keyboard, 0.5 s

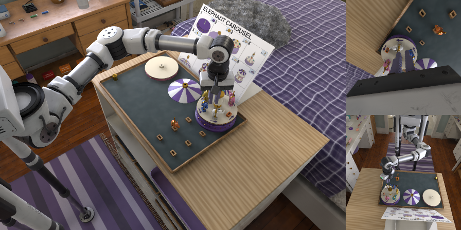R 150 683 607, 2 100 -2, -100 2 -3, 10. Base. Camera 858, 0 79 62, 100 0 0

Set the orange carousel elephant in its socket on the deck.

> a54 f5 s5 k7 q18 l5 z10
